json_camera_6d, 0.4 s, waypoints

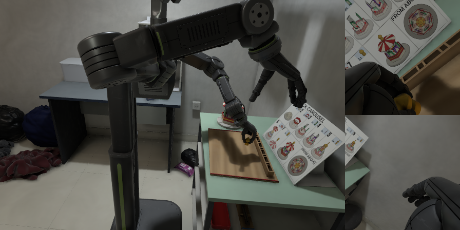R 241 -37 534, -5 89 46, 100 6 -1, 81, tips 13 -10 103, 18 89 104, 3 90 105, -11 90 102, -24 88 86. L 387 134 1158, -4 89 45, -100 -6 3, 11, tips 13 -26 104, 20 -50 105, 6 -48 106, -8 -34 49, -18 -34 44. Base. Camera 720, 5 -89 -45
{"right": {"position": [0.241, -0.037, 0.534], "rotation": [0.039, -0.456, 0.889, 0.998, 0.060, -0.013], "gripper": 0.081, "thumb": [0.013, -0.010, 0.103], "index": [0.018, 0.089, 0.104], "middle": [0.003, 0.090, 0.105], "ring": [-0.011, 0.090, 0.102], "little": [-0.024, 0.088, 0.086]}, "left": {"position": [0.387, 0.134, 1.158], "rotation": [-0.050, 0.450, -0.892, -0.998, -0.060, 0.026], "gripper": 0.011, "thumb": [0.013, -0.026, 0.104], "index": [0.020, -0.050, 0.105], "middle": [0.006, -0.048, 0.106], "ring": [-0.008, -0.034, 0.049], "little": [-0.018, -0.034, 0.044]}, "base": [0.000, 0.000, 0.000]}

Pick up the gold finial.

{"right": {"position": [0.241, -0.037, 0.534], "rotation": [0.039, -0.455, 0.890, 0.998, 0.060, -0.013], "gripper": 0.081, "thumb": [0.013, -0.010, 0.103], "index": [0.018, 0.089, 0.104], "middle": [0.003, 0.090, 0.105], "ring": [-0.011, 0.090, 0.102], "little": [-0.024, 0.088, 0.086]}, "left": {"position": [0.390, 0.043, 1.231], "rotation": [-0.049, 0.452, -0.891, -0.998, -0.066, 0.022], "gripper": 0.000, "thumb": [0.013, -0.040, 0.100], "index": [0.019, -0.043, 0.102], "middle": [0.005, -0.039, 0.102], "ring": [-0.008, -0.035, 0.048], "little": [-0.018, -0.035, 0.043]}, "base": [0.000, 0.000, 0.000]}
